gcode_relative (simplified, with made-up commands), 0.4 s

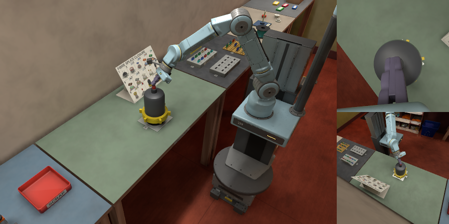R 445 -463 258, 57 -34 -75, -51 -86 0, 0. Camera 1303 264 1040, -61 -45 -66, -60 80 0

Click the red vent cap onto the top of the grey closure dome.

G91 G1 X1.4 Y-0.4 Z-9.5 A0.0 B0.0 C0.0 S0.3
